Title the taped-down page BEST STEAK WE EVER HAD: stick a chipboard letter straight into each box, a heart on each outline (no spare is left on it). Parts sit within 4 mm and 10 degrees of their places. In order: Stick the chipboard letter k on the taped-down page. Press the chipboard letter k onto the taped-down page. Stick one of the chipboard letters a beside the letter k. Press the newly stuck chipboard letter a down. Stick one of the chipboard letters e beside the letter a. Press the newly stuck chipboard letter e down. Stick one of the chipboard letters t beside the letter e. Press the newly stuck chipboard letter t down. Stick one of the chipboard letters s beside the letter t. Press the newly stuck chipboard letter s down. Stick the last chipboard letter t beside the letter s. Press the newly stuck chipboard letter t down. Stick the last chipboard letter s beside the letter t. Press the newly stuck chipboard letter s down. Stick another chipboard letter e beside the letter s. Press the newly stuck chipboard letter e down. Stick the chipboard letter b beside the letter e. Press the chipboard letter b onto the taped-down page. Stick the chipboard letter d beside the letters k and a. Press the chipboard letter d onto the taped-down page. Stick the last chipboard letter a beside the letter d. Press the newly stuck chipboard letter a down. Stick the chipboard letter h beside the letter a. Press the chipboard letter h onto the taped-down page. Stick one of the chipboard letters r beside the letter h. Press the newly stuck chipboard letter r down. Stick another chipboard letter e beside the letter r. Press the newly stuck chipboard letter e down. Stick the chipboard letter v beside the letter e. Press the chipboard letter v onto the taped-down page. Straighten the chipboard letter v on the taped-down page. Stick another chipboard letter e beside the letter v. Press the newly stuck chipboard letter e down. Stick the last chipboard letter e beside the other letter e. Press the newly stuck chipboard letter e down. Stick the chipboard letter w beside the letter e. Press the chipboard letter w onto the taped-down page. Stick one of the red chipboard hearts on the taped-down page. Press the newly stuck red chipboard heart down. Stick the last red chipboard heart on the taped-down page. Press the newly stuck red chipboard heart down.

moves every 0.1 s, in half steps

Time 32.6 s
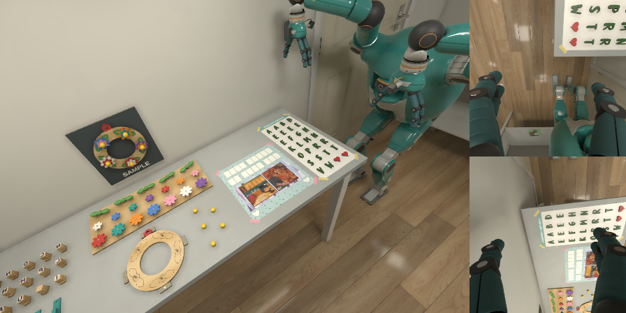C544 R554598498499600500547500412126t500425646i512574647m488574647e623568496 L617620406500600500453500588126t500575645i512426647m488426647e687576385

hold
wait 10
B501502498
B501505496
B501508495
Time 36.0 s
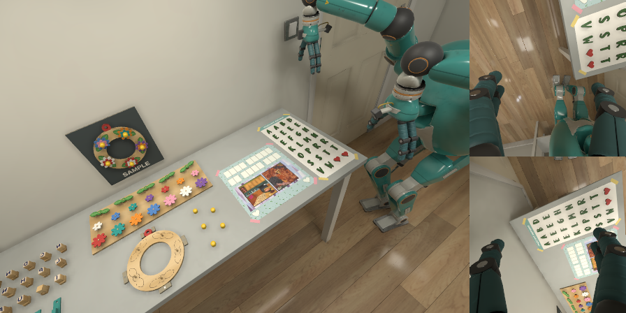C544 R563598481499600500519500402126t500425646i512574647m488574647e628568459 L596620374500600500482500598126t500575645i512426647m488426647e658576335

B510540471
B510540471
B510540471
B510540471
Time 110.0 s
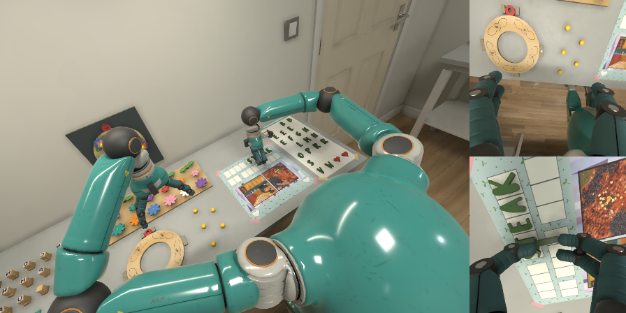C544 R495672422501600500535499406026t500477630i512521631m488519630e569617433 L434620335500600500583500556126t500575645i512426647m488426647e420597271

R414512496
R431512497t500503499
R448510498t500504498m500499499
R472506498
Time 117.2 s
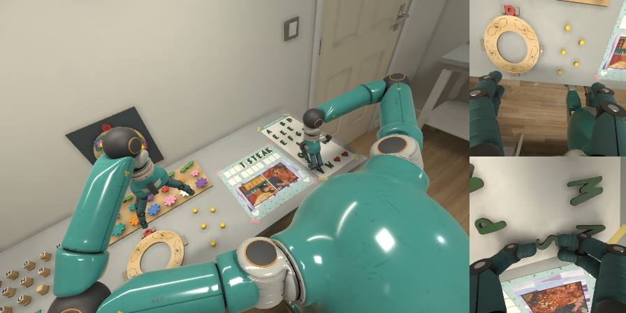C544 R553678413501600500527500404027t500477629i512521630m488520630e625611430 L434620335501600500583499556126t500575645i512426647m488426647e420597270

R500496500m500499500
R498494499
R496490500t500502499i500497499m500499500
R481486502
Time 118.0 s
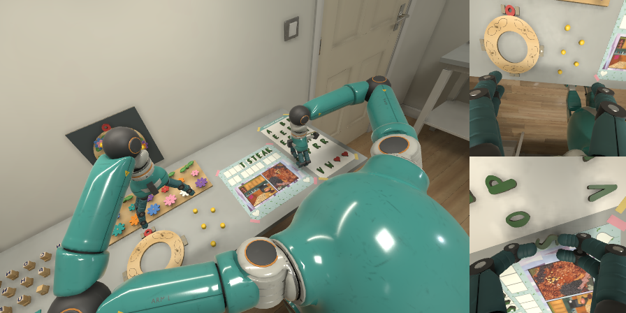C544 R538673414501600499527499404026t500477629i512521631m488519630e613613434 L434620335500600500583500556126t500575645i512426647m488426647e420597271

R405490505e406506519
R404492507
R404496507
R405500505i500496499m500499500
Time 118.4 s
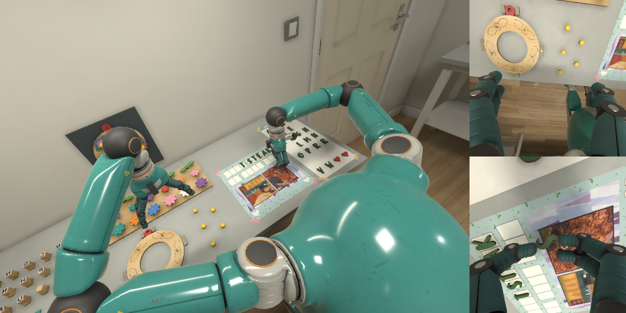C544 R518671415501600500527500404026t500477629i512521631m488519630e592615437 L434620335500600500583500556126t500575645i512426647m488426647e420597271

R403496506t500503499
R403496506
R403498504m500499500
R405504505i500495498
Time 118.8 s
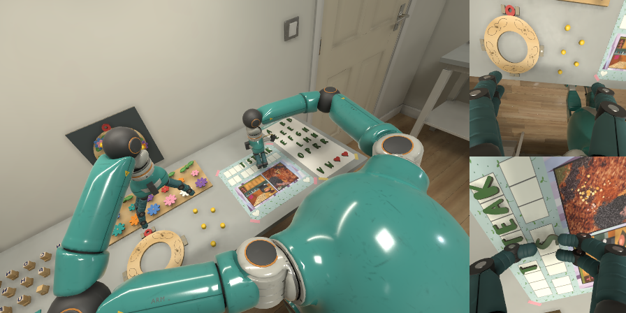C544 R497671416501600500527499404025t500477629i512521631m488518630e571616434 L434620335500600500583500556126t500575645i512426647m488426647e420597271

R406508508501502503500t500503499
R409510507
R416512506
R432512504
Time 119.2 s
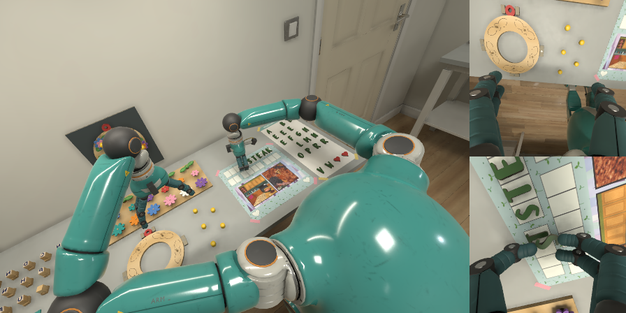C544 R478673417500600500526499403025t500477630i512521631m488517630e554618427 L434620335500600500583500556126t500575645i512426647m488426647e420597271

R453512503
R475506502
hold
R499500502500500500500
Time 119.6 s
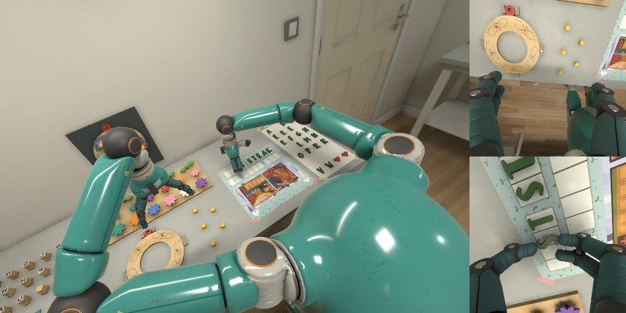C544 R473674418500600500526500403025t500477630i512521631m488517630e548619423 L434620335501600500583499556126t500575645i512426647m488426647e420597271

R500500500
hold
hold
R500506500500502500500
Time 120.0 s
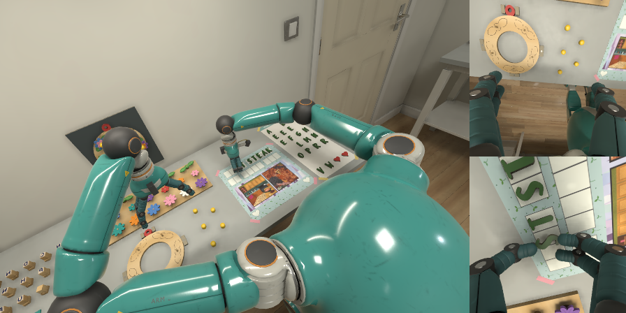C544 R473674418500600500526500403025t500477630i512521631m488517630e548619423 L434620335501600500583499556126t500575645i512426647m488426647e420597270

R498512499500504500500
R498514499
R500510500
R501508498
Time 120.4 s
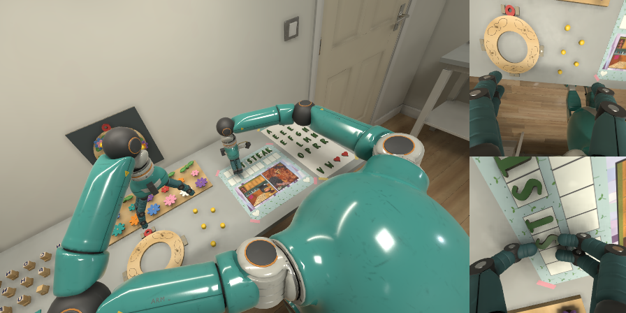C544 R473677418500600500524500403025t500477630i512521631m488517630e547620423 L434620335501600500583499556126t500575645i512426647m488426647e420597270

Ri500496498
R500502500t500501500i500499500
R500500500t500499500i500501500m500501500
Rt500498500i500503500m500503500
Rt500496500i500504500m500504500
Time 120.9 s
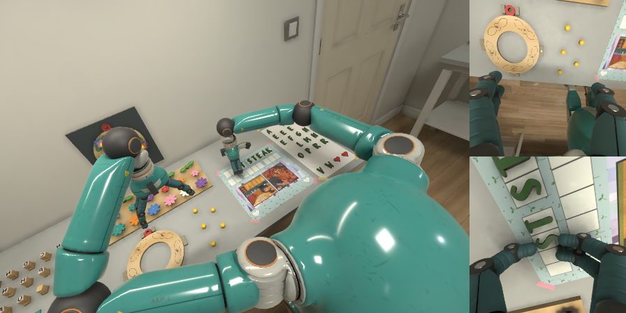C544 R473677417500600500524500403026t500476630i512522631m488518630e547620423 L434620335501600500583499556126t500575645i512426647m488426647e420597270

Rt500498500i500503500m500505500
Ri500501500
Rt500501500
hold
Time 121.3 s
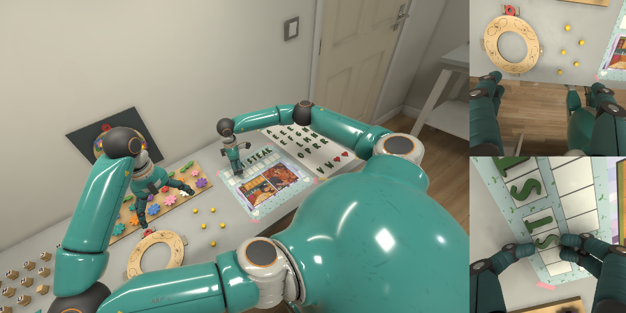C544 R473677417500600500524500403032t500475630i512524631m488523630e547620423 L434620335501600500583499556126t500575645i512426647m488426647e420597270

R500494500
R501490498
R506492487
R512498479
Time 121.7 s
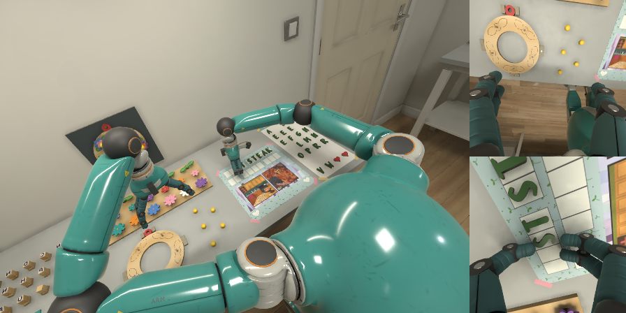C544 R474676416500600500524500403031t500475630i512524631m488523630e548619423 L434620335501600500583499556126t500575645i512426647m488426647e420597270

R512500479
R509504484
R506510492
R501514498
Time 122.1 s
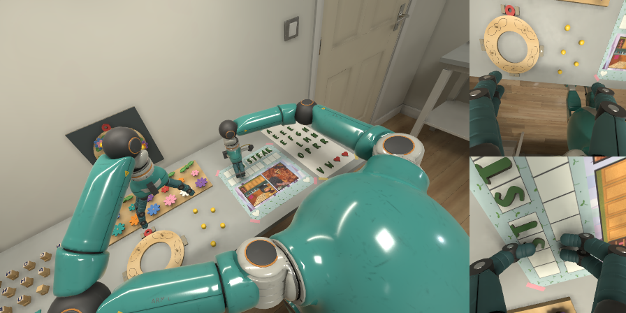C544 R475677413500600500524500403031t500475629i512524631m488523630e549620424 L434620335501600500583499556126t500575645i512426647m488426647e420597270

R500512500500500500500
hold
hold
R501496498
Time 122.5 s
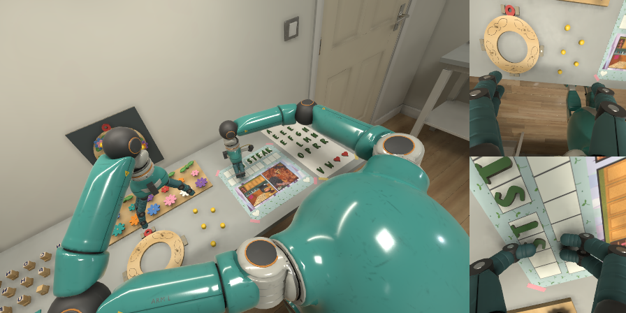C544 R475677413500600501524501403031t500476628i512524631m488523630e549620424 L434620335501600500583499556126t500575645i512426647m488426647e420597270

R503484499t500499502
R509480509t500499501
R521480521t500498500i500502499m500503500
R539482535500498500500
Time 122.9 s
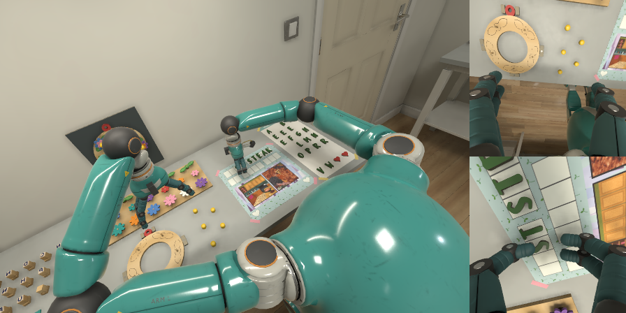C544 R479673416500600500525500403033t500474630i512525631m488525630e552618426 L434620335501600500583499556126t500575645i512426647m488426647e420597270

R553484548500496500500
R563490560
R571494566498496499500
R575496567
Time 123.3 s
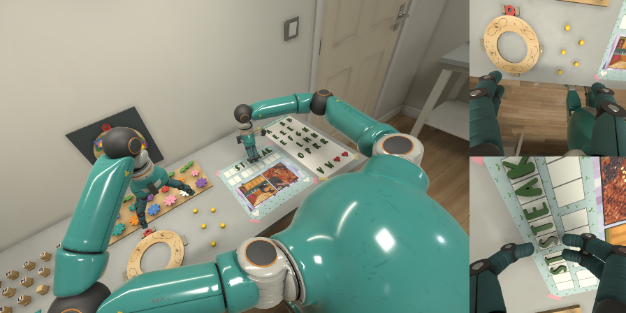C544 R493671429500600500527500404036t500473630i512526630m488526630e565617432 L434620335501600500583499556126t500575645i512426647m488426647e420597270

R575498567500496500500
R572500568500496500500e569488516
R572500568500496500500e569490512
R573500566500496500500
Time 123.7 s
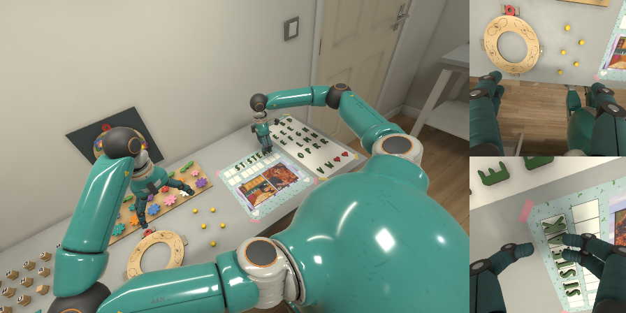C544 R509671444499600500530500405036t500473630i512526630m488526630e581616436 L434620335501600500583499556126t500575645i512426647m488426647e420597270

R573502566501496498500
R573502566501496498500
R572500568500496500500
R572498568500496500500
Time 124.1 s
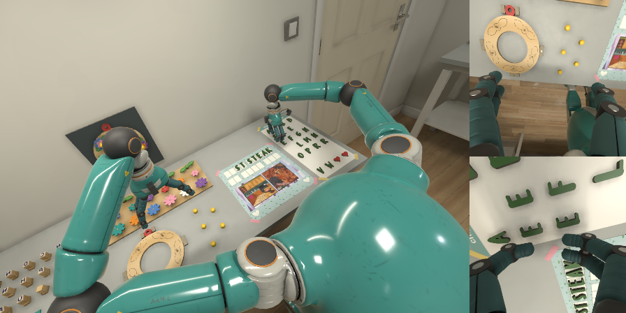C544 R524671459500600500533500406036t500473630i512526630m488526630e595615437 L434620335501600500583499556126t500575645i512426647m488426647e420596270

R573500566500496500500
R569504565500496500500
R563506560
R551508547501498498500
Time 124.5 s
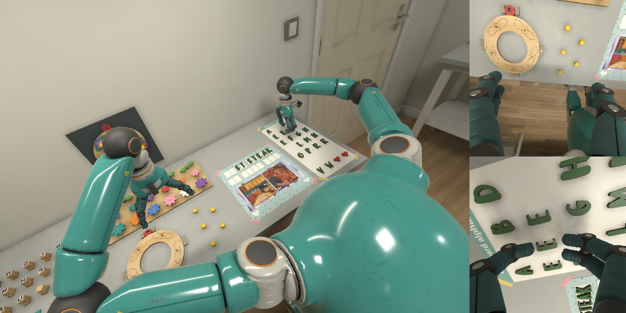C544 R539672472500600500535500406036t500473630i512526630m488526630e604615436 L434620335501600500583499556126t500575645i512426647m488426647e420596270

R538510533
R520508518500498500500
hold
hold
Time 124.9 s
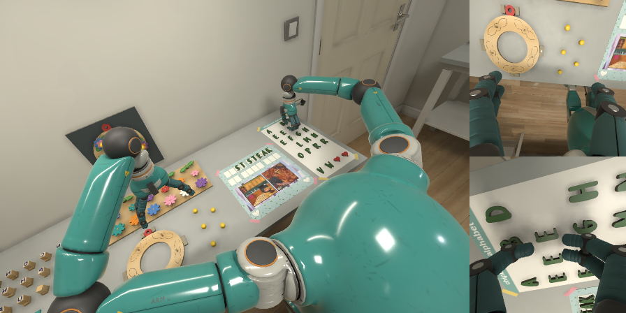C544 R542673476500600499536500407036t500473630i512526630m488526630e606616436 L434620335501600500583499556126t500575645i512426647m488426647e420596270

hold
hold
R498508499
R498518499
R500520500
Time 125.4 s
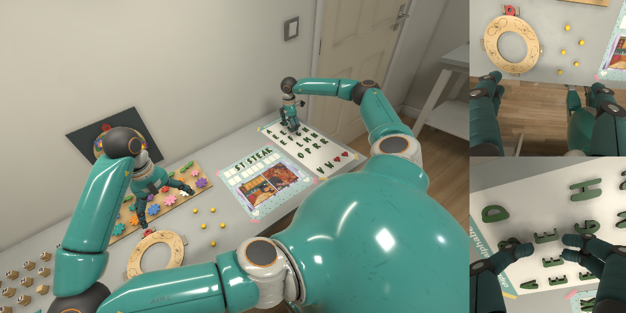C544 R542675475500600500536500407036t500473630i512526630m488526630e606616436 L434620335501600500583499556126t500575645i512426647m488426647e420596270

R500516500
R501512498
R500508500
R500504500
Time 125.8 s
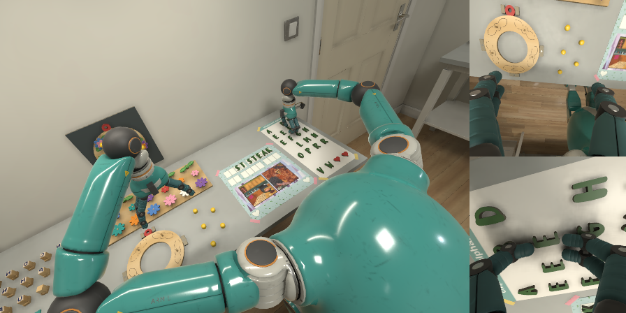C544 R542677476500600500536500407036t500473630i512526630m488526630e606617436 L434620335501600500583499556126t500575645i512426647m488426647e420596270

hold
Rt500506499i500496500m500496500
Rt500506500
Rt500501500i500495500m500495500
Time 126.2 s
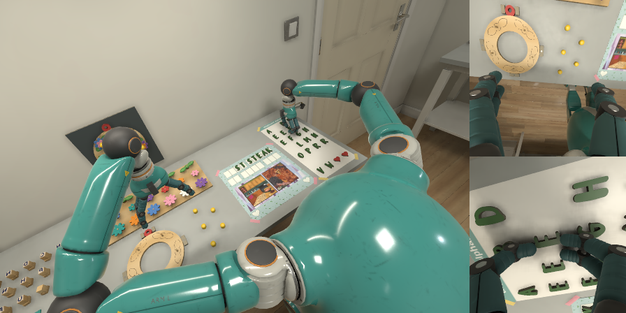C544 R542677475500600500536500407029t500477630i512524630m488523630e606617436 L434620335501600500583499556126t500575645i512426647m488426647e420596270

Rt500498500i500499501m500495501
Rt500499499m500501500
Rt500502498i500499499m500500499
Rt500504499i500497499m500499499
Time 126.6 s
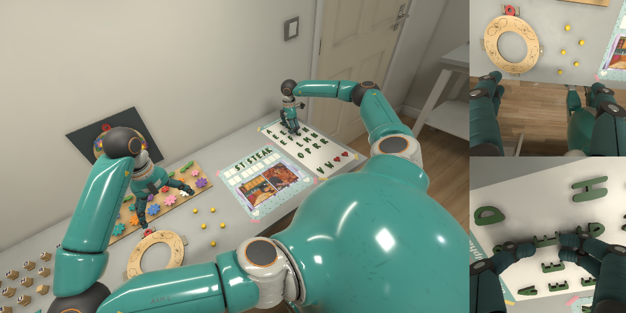C544 R542678475500600500536500407029t500476629i512523631m488521630e606617436 L434620335501600500583499556126t500575645i512426647m488426647e420596270

R500498500
hold
R498494499
R495490496i500496499m500499500
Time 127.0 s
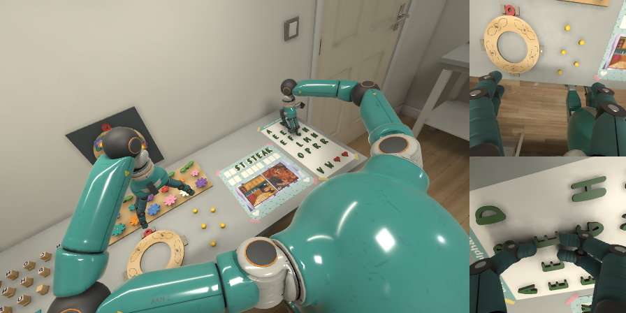C544 R542677475500600500536500407027t500477629i512523631m488520630e606617436 L434620335501600500583499556126t500575645i512426647m488426647e420596270

R483484488
R469482477t500503499
R450484460
R436486447e465490504
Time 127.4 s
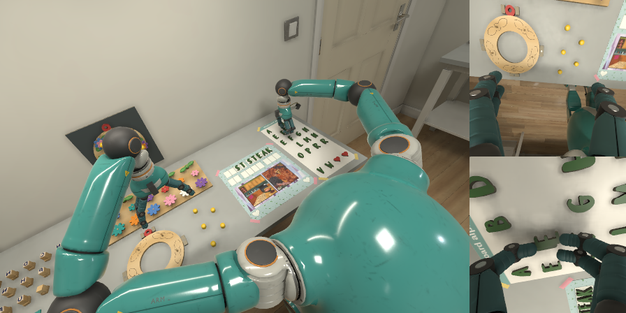C544 R534673469500600500536500407027t500477629i512523631m488519630e602616436 L434620335501600500583499556126t500575645i512426647m488426647e420596270

R426488440
R421490437
R418492434
R420494435
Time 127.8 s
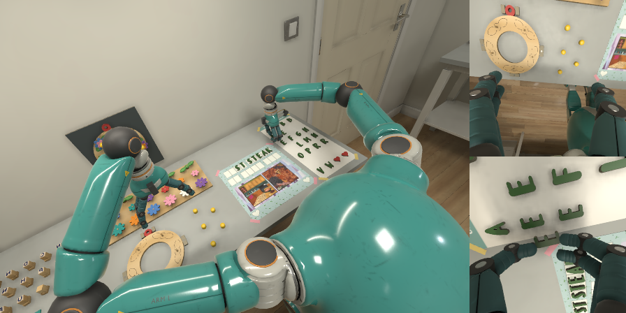C544 R517671454500600500536500407027t500477629i512523631m488519630e591616437 L434620335501600500583499556126t500575645i512426647m488426647e420597271

R420496435
R419496437
R420498435
R420500435
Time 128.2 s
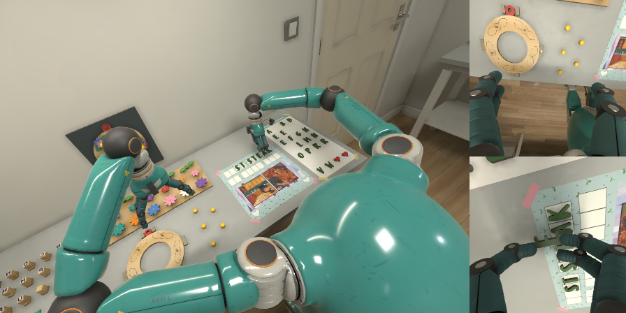C544 R499670440500600499536499407027t500477629i512523631m488519630e576616435 L434620335500600500583500556126t500575645i512426647m488426647e420597271

R420502435502500501500
R418502434
R419504437
R421506437
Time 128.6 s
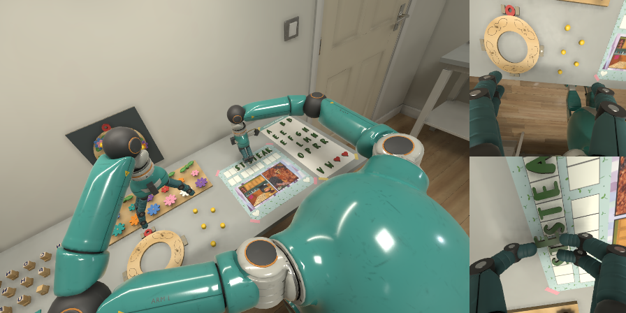C544 R482671426500600500536500407027t500477629i512523631m488519630e559617429 L434620335500600500583500556126t500575645i512426647m488426647e420597271

R424510439
R430512442
R444512455
R460510468
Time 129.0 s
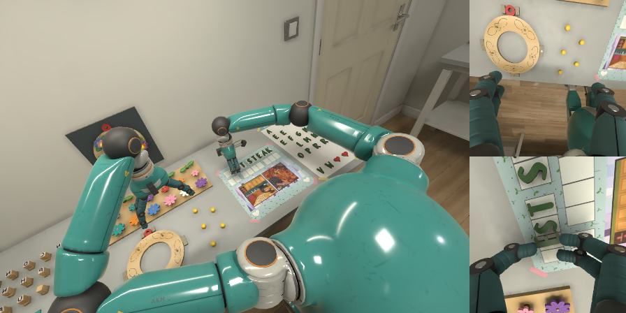C544 R468674415500600500536500407027t500477629i512523631m488519630e544618421 L434620335501600500583499556126t500575645i512426647m488426647e420597271

R477506483
hold
hold
hold
